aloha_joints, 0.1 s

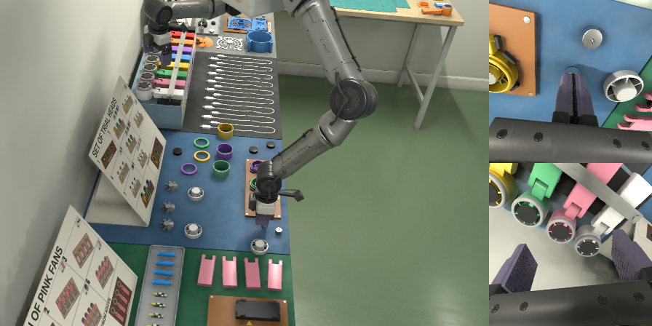R joints -40 6 0 140 0 -100 0, 150 -262 247, 0 -7 -100, -7 99 -7, 94. L joints 1 60 -64 87 41 -38 3, 206 435 40, 0 0 -100, 63 78 0, 2. Torso joints 640. Base. Camera 1015 1210 1182, -52 -57 -64, -78 62 9
[0.019, 1.040, -1.113, 1.523, 0.707, -0.662, 0.056, 0.02, -0.698, 0.105, -0.004, 2.451, 0.004, -1.752, 0.001, 1.00, 0.640, 0.000, 0.000, 0.000]

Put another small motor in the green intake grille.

[-0.019, 1.098, -1.090, 1.668, 0.646, -0.720, 0.149, 0.00, -0.699, 0.106, -0.002, 2.452, 0.005, -1.752, 0.000, 1.00, 0.640, 0.000, 0.000, 0.000]
